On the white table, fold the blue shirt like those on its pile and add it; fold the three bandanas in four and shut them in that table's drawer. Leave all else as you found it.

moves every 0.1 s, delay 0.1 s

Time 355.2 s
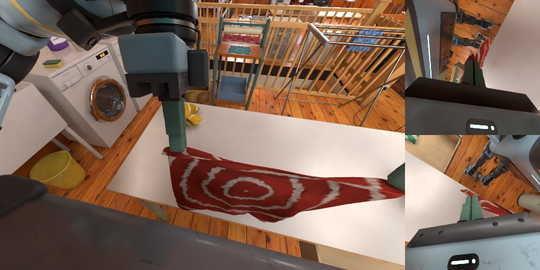C550 R562546271484594470420469448002e632523250 L495546285505590457510542590002e420522315 E512550

hold
hold
hold
hold
R499500493497500501500 L498500493497500501500
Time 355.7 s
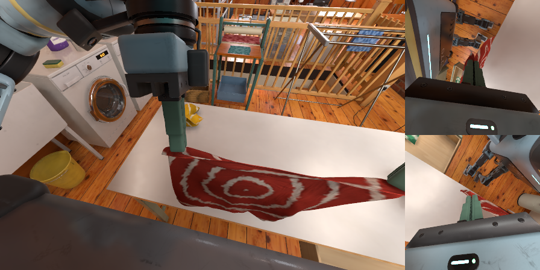C550 R562546271484594470420469448002e632523250 L495546285505590457510542590002e420522315 E512550

R498501485494500501500 L497500485494500501500
R497502478492500502500e504501493 L495502478491499502500e496503500
R496504474489500503500 L494504475489499502500
R496505479488500503500 L495505479488500502500
R498508488489500502500 L497508487489500502500
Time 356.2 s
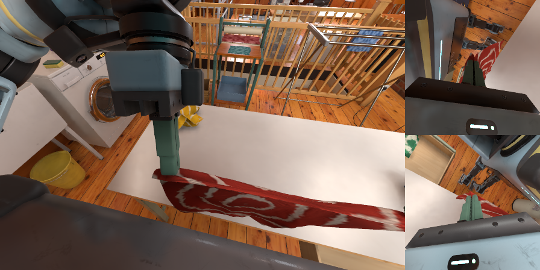C550 R560547261480588457422459453002e633525248 L493547275503583445508555583002e418524315 E512550

R499515495493500501500 L498515494
R500523498 L499522498498500501500
R500528499 L500527500
R500528500 L500528500500500500500e496513501
R500521502501500500500 L500521501
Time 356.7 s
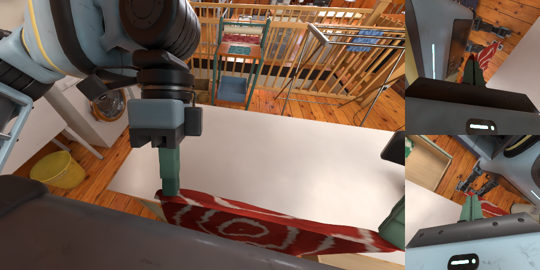C550 R560560259479584449422454457002e635533247 L492560273501579438507562578002e417534317 E512550

R501512503502500500500 L500512503502500499500
R502505508503500499500 L501506508503500499500
R503501514504500499500 L503501514504500499500
R504500521505500499500 L504499521504500500500
R506500526505500499500 L505500526504500500500
